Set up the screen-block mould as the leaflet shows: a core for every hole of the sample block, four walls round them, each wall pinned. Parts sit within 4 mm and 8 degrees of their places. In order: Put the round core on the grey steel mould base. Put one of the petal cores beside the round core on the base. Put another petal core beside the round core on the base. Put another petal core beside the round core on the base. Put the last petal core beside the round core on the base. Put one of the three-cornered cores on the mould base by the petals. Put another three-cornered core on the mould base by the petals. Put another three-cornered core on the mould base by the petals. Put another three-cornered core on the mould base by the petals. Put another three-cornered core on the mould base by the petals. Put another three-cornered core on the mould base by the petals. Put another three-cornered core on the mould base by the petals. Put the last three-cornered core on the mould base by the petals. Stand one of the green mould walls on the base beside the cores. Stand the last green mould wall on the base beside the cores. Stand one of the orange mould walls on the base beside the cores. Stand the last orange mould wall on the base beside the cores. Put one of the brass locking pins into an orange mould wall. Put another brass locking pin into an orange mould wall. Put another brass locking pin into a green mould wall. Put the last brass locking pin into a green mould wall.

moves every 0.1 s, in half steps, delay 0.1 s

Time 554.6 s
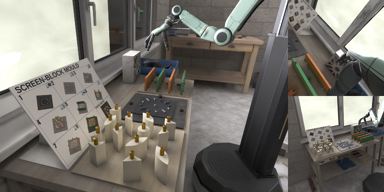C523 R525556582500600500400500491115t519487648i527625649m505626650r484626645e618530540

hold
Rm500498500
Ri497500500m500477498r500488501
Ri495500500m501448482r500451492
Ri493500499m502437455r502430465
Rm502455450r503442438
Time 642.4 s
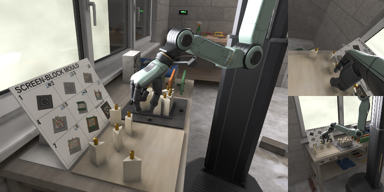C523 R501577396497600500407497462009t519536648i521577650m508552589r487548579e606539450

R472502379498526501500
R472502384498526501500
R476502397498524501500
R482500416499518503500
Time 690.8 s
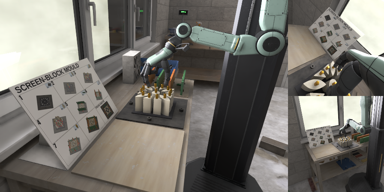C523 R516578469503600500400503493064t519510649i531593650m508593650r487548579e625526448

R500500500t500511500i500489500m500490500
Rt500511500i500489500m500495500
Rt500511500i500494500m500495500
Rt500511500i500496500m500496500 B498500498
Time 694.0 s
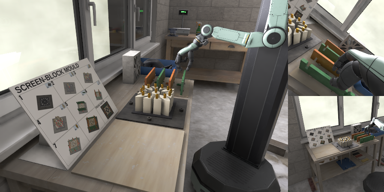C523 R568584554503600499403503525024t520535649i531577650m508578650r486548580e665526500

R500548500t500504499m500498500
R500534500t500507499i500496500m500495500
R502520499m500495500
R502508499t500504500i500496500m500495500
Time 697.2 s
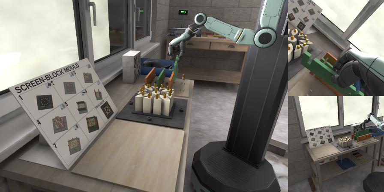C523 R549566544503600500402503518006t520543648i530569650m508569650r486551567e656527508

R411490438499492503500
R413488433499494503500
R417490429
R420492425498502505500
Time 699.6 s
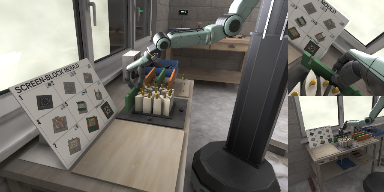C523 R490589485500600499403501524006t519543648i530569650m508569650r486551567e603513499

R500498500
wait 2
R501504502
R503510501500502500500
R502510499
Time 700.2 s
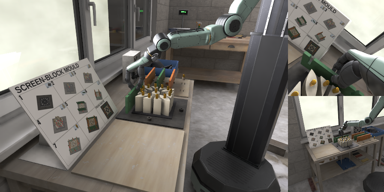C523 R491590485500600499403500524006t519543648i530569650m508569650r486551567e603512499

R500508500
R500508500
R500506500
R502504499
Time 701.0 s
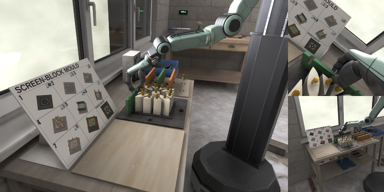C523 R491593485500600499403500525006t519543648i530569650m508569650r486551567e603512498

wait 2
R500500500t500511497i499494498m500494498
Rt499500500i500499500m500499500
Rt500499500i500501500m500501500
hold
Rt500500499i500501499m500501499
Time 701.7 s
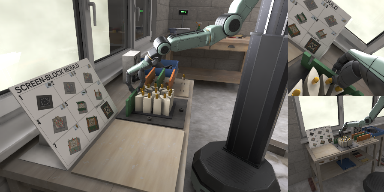C523 R491594485500600499403500525009t519541649i530570650m508570650r486551567e602512498

Rt500499500i500501500m500501500
R502488499t500498500i500503500m500503500
R503470501t500498500m500502500
R503450503i500501500
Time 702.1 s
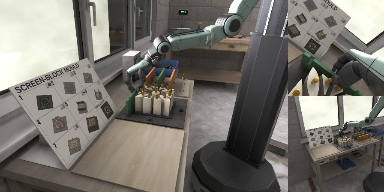C523 R491592485500600499403500525013t519540649i530573650m508572650r486551567e603512498

R505438511t500499500m500501500r500498505
R514442533r500497507
R530460559501500497500t501499500i500501500m500501500r500498509
R543480586m500501500r500499507
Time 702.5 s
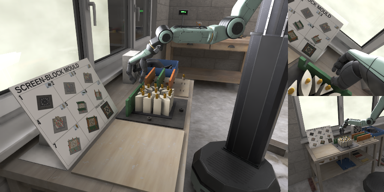C523 R494580490500600499403500525015t519539649i530573650m508574650r486549573e608515500

R552494606t500498500i500502500m500502500r500500505
R558502616m500501500
R558504616501500497500m500501500
R558504616500500496500t500499500r500500501
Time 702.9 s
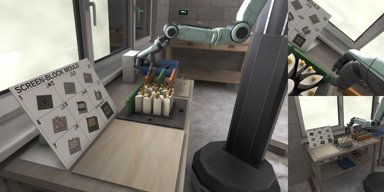C523 R505578513501600499403501525019t519537649i530575650m508575650r486548579e620521508

R558504615t500499500i500501500m500501500
R558504616
R558506615t500499500i500502500m500502500
R556512611501502497500t500499500
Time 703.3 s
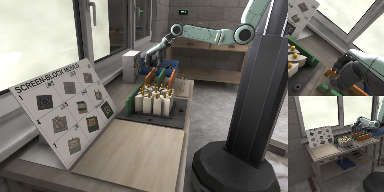C523 R518579538502600499403502525021t519536649i530576650m508576650r486548580e630524514

R550516603t500499500
R542518584
R533514567
R523510544
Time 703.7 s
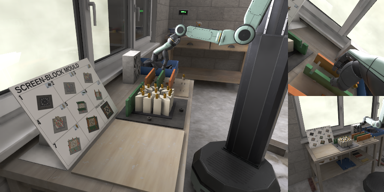C523 R529582559503600498403503525023t519535649i530577650m508578650r486548580e635524518

R514506527
hold
R501500502502500499500
R500500500
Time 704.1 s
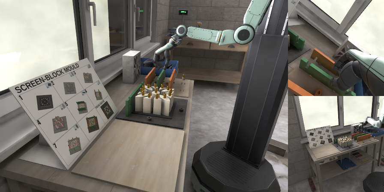C523 R531584564503600499403503525023t519535649i530577650m508578650r486548580e635524519

hold
R500502500
R500510500
R500520500
R500532500
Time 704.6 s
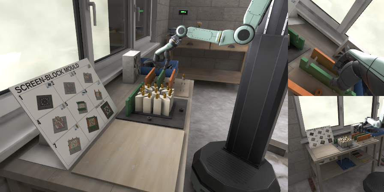C523 R532585564503600499403503525023t519535649i530577650m508578650r486548580e635524519

R502542499499500498500t500502500i500499500m500498500
R502536499t500505500i500496500m500495500
R500522500m500495500
R500510500t500504500i500496500m500494500
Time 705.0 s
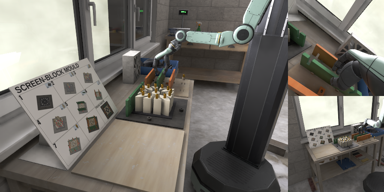C523 R532592564504600499403504525019t519537649i530576650m508575650r486548580e634524520

Rt500504500i500496500m500495500
Rt500504500i500496500m500494500
Rt500499500i500496500m500499499
Ri500495500m500500499
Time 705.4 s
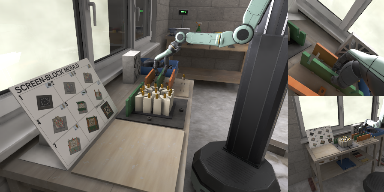C523 R532594564504600499403504525010t519541649i530571650m508570651r486548580e634524520

Ri500495500
Rt501508498i500499499m500496499r500500499
R500498500t502517495i499496497m500492497r500500497
R500490500t503524492i498492496m499490496r500500496
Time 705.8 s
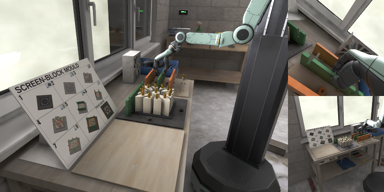C523 R532594564504600499403504525010t519540649i531568650m508569650r486548580e634524520

R500478500t502523492i498490496m499489495r500500496
R500458500r500500497
R500440500r500500497
R500426500r500501497
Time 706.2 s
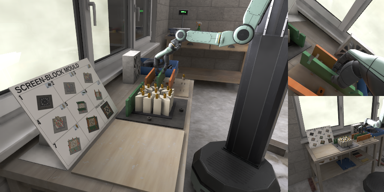C523 R532589564504600499403504525006t519543648i531569649m508568650r486548575e635524519

R499424498r500501497
R499432498r500501497
R500446500
R500464500r500501497
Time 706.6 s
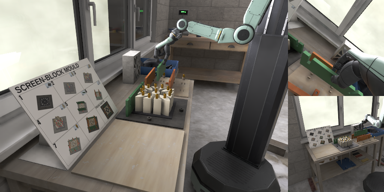C523 R532573564504600499403504525006t519543648i531569649m508568650r486549571e635524519

R500478500
hold
R498496501m499488494r500501499
hold
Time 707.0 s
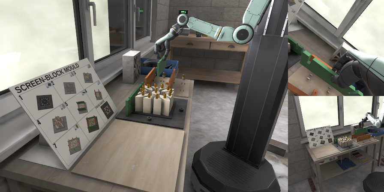C523 R532568564504600499403504525006t519543648i531569649m508568650r486550568e634524520

R500498500
hold
R502500495500496500500
R503502486501490502500
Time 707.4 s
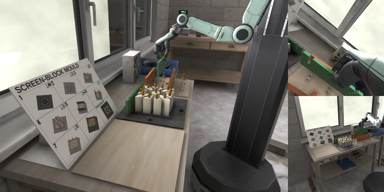C523 R532568564504600499403504525006t519543648i531569649m508568650r486551567e634524520

R503500466501480502500
R502498445500472500500
R502492423500462500500
R502484408500454500500
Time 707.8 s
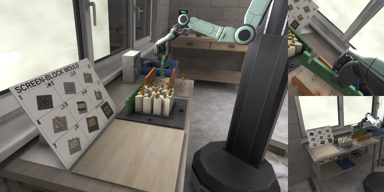C523 R532568555504600500400503508006t519543648i531569649m508568650r486551567e636524518

R502482403501448502500
R504482403498446501500
R505482404498448501500
R504482407498448501500
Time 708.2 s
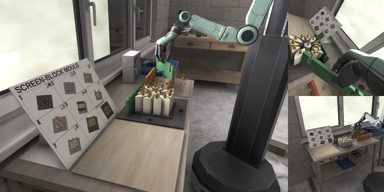C523 R532565533502600502405503469006t519543648i531569649m508568650r486551567e637525516

R505486409497446499500
R505486409497446499500
R504488407498446501500
R506488406498446501500
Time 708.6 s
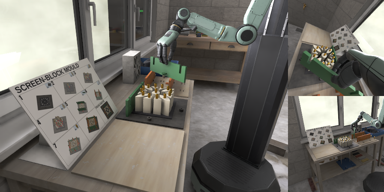C523 R533562513501600503425503434006t519543648i531569649m508568650r486551567e634524514

R506490406497446499500
R505492404497448499500
R506496402497448499500
R507498399497446499500
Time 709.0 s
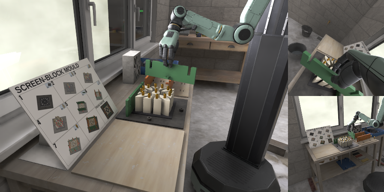C523 R535560492499600503457502410006t519543648i531569649m508568650r486551567e627523512

R506502397497446499500
R507504393497446499500
R508510390498448501500
R507516388498448501500
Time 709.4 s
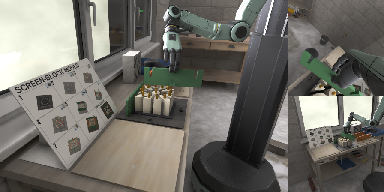C523 R536561469499600502497502400006t519543648i531569649m508568650r486551567e618520506

R508526390499448498500
R508532397499448498500
R509542420497446499500
R509548449498446501500t501521493
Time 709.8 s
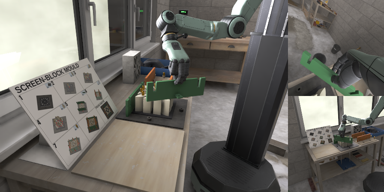C523 R538568446498600502536502407006t519543648i531569649m508568650r486551567e607514496

R509548492498448501500
R511540530498448501500
R512532558498448501500
R512524573500448500500
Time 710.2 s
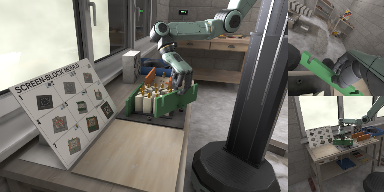C523 R540578447498600500571502429006t519543648i531569649m508568650r486551567e597508490

R511518578502448499500
R511512576502450499500
R510508570502458499500
R509510557502466499500
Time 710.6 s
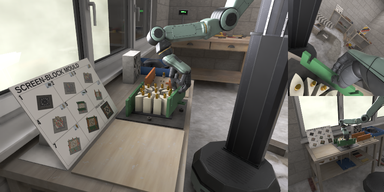C523 R542582463498600498592501461006t519543648i531569649m508568650r486551567e594506492

R507520536502478499500
R503528518502488499500
R501526506
R499518503
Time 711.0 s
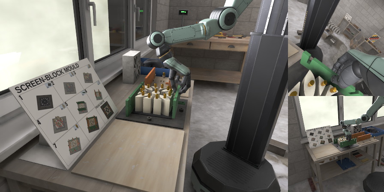C523 R544588470499600498597501475006t519543648i531569649m508568650r486551567e593505493

R500508500
hold
R500498500501500502500
hold
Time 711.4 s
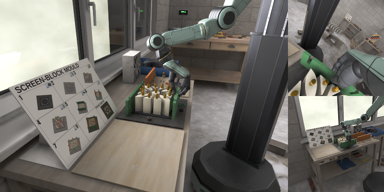C523 R543589470498600499597501475006t519543648i531569649m508568650r486551567e592504493

hold
R500504500502500499500
R502508499
R500510500m499487494
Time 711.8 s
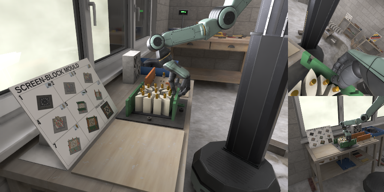C523 R544590470498600500597502475006t519543648i531569649m508568650r486551567e592504493

R500510500
R500508500
R500506500
R498504501
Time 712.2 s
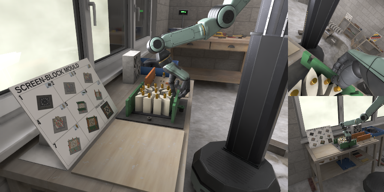C523 R543593470498600500597501475006t519543649i531569649m507568650r486551567e591503492

R498502501
R498502501
R498502501
hold
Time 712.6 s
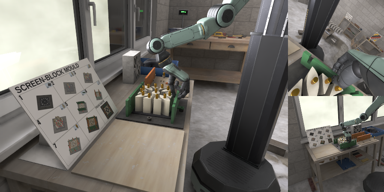C523 R543594470498600500597501475006t519543649i531569649m507568650r486551567e589502492

hold
hold
R500502500t500511497i499495499m500493497
Rt500501500i500499500m500499500
Rt500499500i500501500m500501500
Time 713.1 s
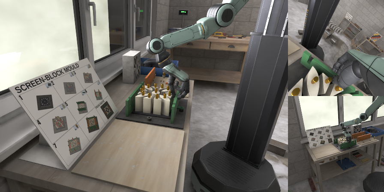C523 R543594470498600500597502475007t519542649i531569650m507568650r486551567e589501492

hold
Rt500500499i500501499m500501499
R500500500t500499500i500501500m500501500
R500486500t500498500i500503500m500503500
R500470500500502500500t500497500
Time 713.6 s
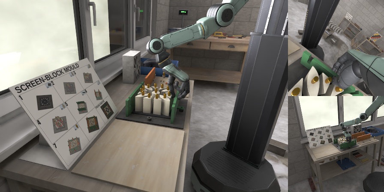C523 R543594470498600500597502475011t519540649i531571649m508570650r486551567e589501492

R500458500502518499500t500498500i500501500m500501500
R501454502502534499500i500499500r500500501
R502462510502548499500i500499500m500501500r500498505
R503474518504558498500t500501500i500501500r500499506
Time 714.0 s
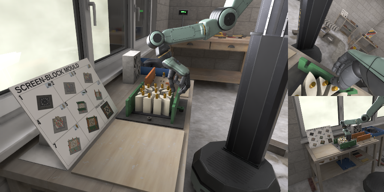C523 R543585470498600501593502462015t519538649i531573650m508572650r486551568e594506495

R502484525503562497500i500501500r500499506
R502492530501564497500i500501500r500499506
R502498530501562497500r500499505
R502500530503562497500r500499504
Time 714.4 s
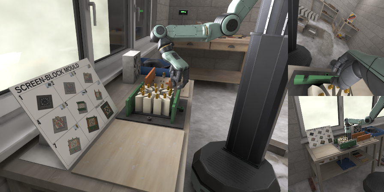C523 R543581475501600504566502425015t519539649i531573650m508573650r486549575e603513503

R502500530503562497500
R502500530501562497500
R503500532501560497500
R503502532501560497500t500499500i500501500m501501500
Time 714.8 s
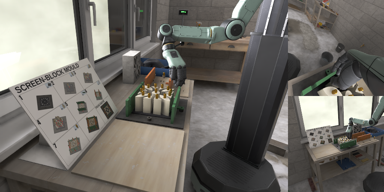C523 R544581482505600504524503403015t519539649i531573650m508573650r486548579e614518508

R503502532499562498500
R502500530499562498500
R502500530501560497500
R503502532501560497500
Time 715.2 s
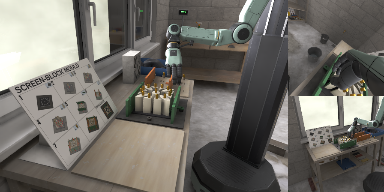C523 R544581489509600500477502403017t519538649i531574650m508574650r486548579e627523511

R503502532499560498500
R503502532499562498500
R503502532499562498500
R503502533499560498500t500499500i500501500m500501500
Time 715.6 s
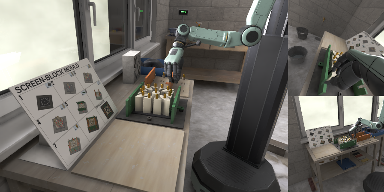C523 R545581495511599495436503424017t519538649i531574650m509574650r486548579e639526511

R503502532497560499500
R503502532497562499500
R504502531499562498500
R504502531499560498500
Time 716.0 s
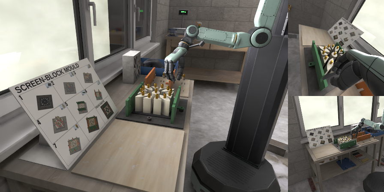C523 R545582502508599488408503462019t519537649i531575650m509575650r486548579e651527509

R504502531498560501500
R504502535498560501500
R506502556500552500500
R507502582500538500500t500499500i500501500m500501500
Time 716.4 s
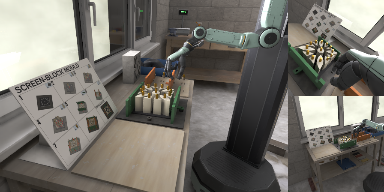C523 R546582510502598482400503507019t519537649i531575650m509575650r486548579e660526507

R508504601500520500500
R508504612502506499500
R508506616t501499500i500501500m500501500
R508508621
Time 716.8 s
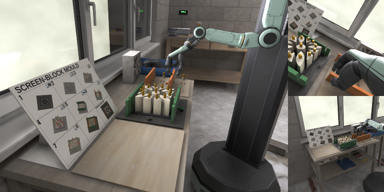C523 R547582530498598481403503525021t519536649i531576650m509576650r486548579e659527507

R507506608t500499500i500501500m500501500
R507504588t500499500
R505504563
R503502538
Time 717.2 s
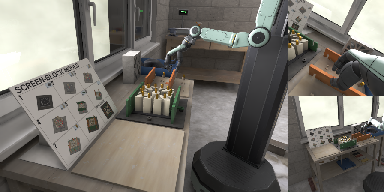C523 R549583554498598481403503525023t519535649i531577650m509577650r486548579e651527511

R502500519
hold
hold
hold
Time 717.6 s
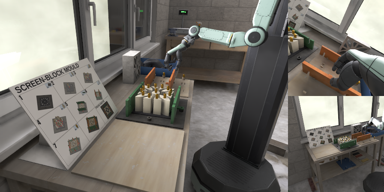C523 R550584559499598482403503525023t519535649i531577650m509577650r486548579e648526513

hold
R500510500
R499522498
R499534498
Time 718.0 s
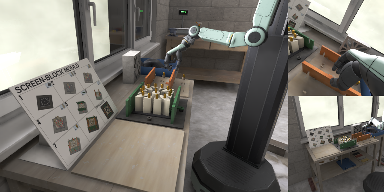C523 R550585559499598482403503525023t519535649i531577650m509577650r486548579e648526513

R500542500500502500500t500502500i500499500m500498500
R500536500t500505500i500496500m500494500
R500522500500500500500t500505500
R500510500t500505500i500496500m500494500
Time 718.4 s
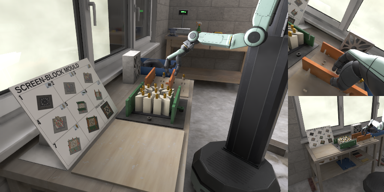C523 R550593559499598482403504526019t520537649i531576650m509575650r486548579e648526513

Rt500505500i500496500m500494500
Rt500505500i500496500m500494500
Rt500500499i500496500m499499499
Rt500499499i500496500
